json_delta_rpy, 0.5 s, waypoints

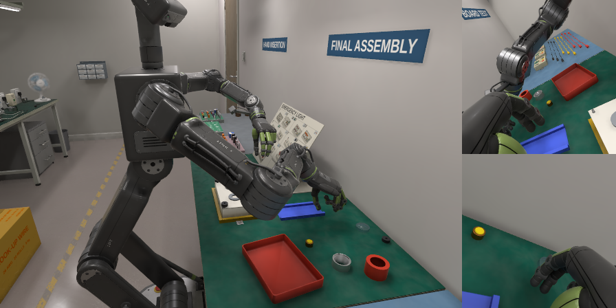R 543 -174 60, 10 3 -99, 94 -33 9, 36, tips 15 21 124, 24 73 125, 6 73 125, -10 40 66, -21 39 59. L 382 56 176, -7 -34 -94, -14 93 -33, 61, tips 15 -9 125, 23 -85 126, 6 -84 125, -10 -40 66, -22 -39 60. Base. Camera 93 -901 564, 17 92 -37, 98 -18 -1

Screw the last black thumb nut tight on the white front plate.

{"right": {"position": {"x": 110.5, "y": -124.8, "z": -15.5}, "rotation": {"roll": 5.1, "pitch": -0.4, "yaw": -34.1}, "thumb": {"thumb_x": -0.3, "thumb_y": 0.1, "thumb_z": 0.0}, "index": {"index_x": -0.1, "index_y": -0.1, "index_z": 0.0}, "middle": {"middle_x": 0.0, "middle_y": -0.1, "middle_z": 0.0}, "ring": {"ring_x": -0.1, "ring_y": -0.1, "ring_z": -0.4}, "little": {"little_x": 0.2, "little_y": 0.0, "little_z": 0.1}}, "left": {"position": {"x": 0.0, "y": 0.7, "z": 0.2}, "rotation": {"roll": 0.0, "pitch": -0.1, "yaw": 0.1}, "thumb": {"thumb_x": 0.1, "thumb_y": 0.2, "thumb_z": 0.0}, "index": {"index_x": 0.0, "index_y": -0.4, "index_z": -0.8}, "ring": {"ring_x": 0.0, "ring_y": 0.0, "ring_z": 0.1}, "little": {"little_x": 0.2, "little_y": 0.2, "little_z": -0.1}}, "base": {"forward": 0.1, "left": 0.0, "turn_left": 0.0}}
